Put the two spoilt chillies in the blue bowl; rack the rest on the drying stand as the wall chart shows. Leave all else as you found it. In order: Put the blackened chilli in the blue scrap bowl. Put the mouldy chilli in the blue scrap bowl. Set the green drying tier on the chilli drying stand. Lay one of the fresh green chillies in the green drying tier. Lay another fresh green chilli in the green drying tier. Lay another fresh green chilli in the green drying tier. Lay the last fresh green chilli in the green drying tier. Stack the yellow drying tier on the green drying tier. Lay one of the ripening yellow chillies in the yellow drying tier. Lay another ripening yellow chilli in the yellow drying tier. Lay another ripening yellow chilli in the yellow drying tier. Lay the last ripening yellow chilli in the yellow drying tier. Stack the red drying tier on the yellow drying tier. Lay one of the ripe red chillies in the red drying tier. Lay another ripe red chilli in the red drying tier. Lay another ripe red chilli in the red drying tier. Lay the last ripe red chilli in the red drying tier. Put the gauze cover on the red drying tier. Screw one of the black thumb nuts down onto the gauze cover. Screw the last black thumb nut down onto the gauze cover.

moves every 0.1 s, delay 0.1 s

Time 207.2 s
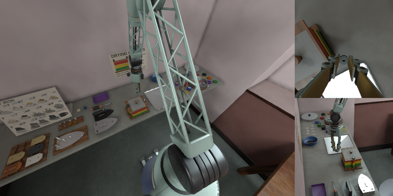C549 R476677428500600500518500598029e496488375 E472549

R509485485499460500500
R509488484499460500500
R511490483499461499500
R510491483499462499500
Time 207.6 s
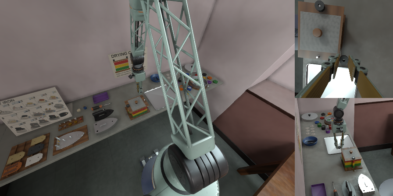C549 R480670421500600500450500587029e500481369 E472549

R510492482499463499500
R511492481499462500500
R512492479499462500500
R513494477499464500500
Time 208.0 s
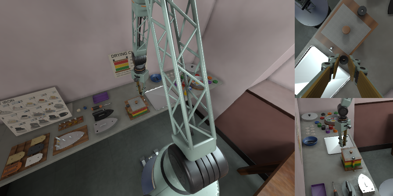C549 R485666413500600500410500544029e503475364 E472549

R514501476499471499500
R513510478499480499500
R508514487499490500500
R503512496
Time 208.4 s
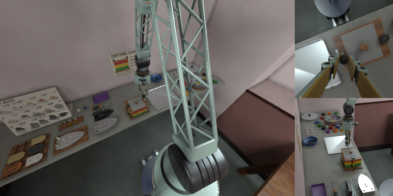C549 R490667403500600501400500501029e505472361 E472549

R500507500
hold
hold
hold
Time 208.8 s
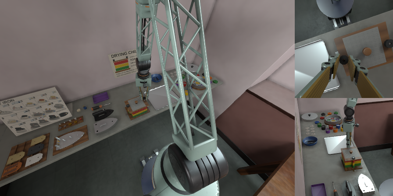C549 R491670401500600499400500499029e505475363 E472549

R501500501
R501500502
hold
hold
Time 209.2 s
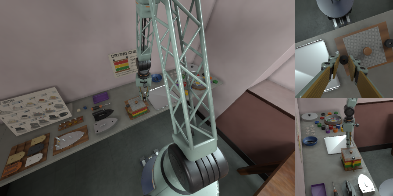C549 R491670402500600500400500499029e505475363 E472549

hold
R500501500
R500503500
R500504500
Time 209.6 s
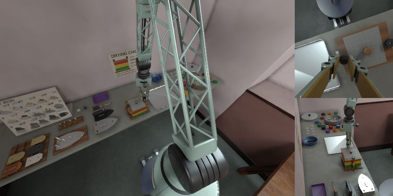C549 R491670402500600500400500499029e505475364 E472549

R500504500
R500504500
R500500500
hold
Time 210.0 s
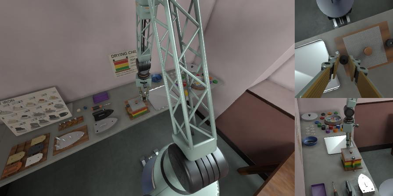C549 R491671402500600500400500499029e504476365 E472549

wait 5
R500502500
R500503500
R500504501
R500506501
R500507501
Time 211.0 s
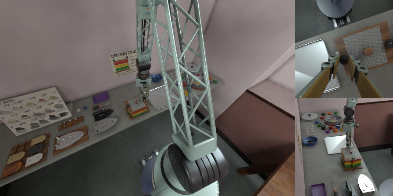C549 R491671402500600499400500499029e504476365 E472549

R500508501
R500504501
R500503501
R500505501
R500506501
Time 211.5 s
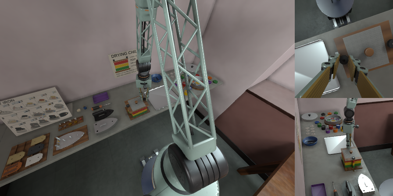C549 R491673402500600500400500499029e504477366 E472549

R500508501
R500509501
R500500501
hold
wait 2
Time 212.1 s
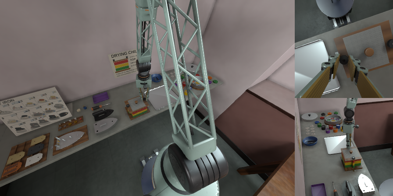C549 R491673402500600500400500499029e504477366 E472549

hold
hold
R500500501500517499500
R500500501500534499500
R500500501500540500500
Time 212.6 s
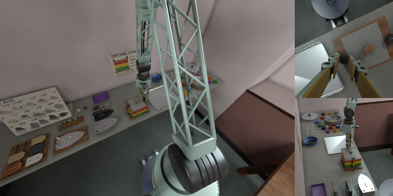C549 R491674402500600499401500516029e504477366 E472549

R500500501500540500500
R500500500500540499500
R500500500501540499500
R500500500500540500500
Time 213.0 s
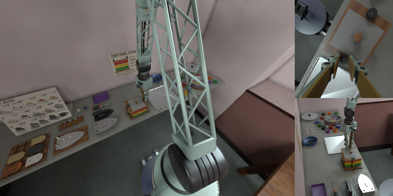C549 R491674402500600500429500570029e504477366 E472549

R500500501500540500500
R500500501500540500500
R500500501500540499500
R500500501500540500500
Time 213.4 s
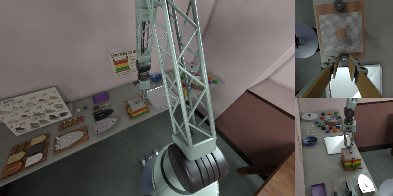C549 R492674402501600500483500599029e504477366 E472549

R500500500500540501500
R500500500500540500500
R500500500500539499500
R500500500500539500500
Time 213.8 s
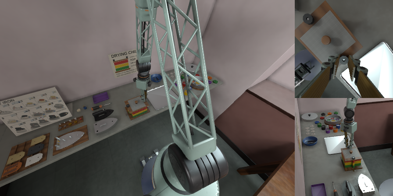C549 R491674402500600500542500591029e504477366 E472549

R500500500500540500500
R500500501500540500500
R500500500500540500500
R500500500501540500500
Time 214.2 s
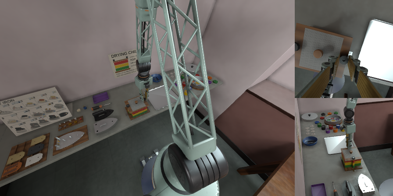C549 R491674402500600499587500550029e504477366 E472549

R500500500500540499500
R500500500500539500500
R500500500500539500500
R500500500500539499500
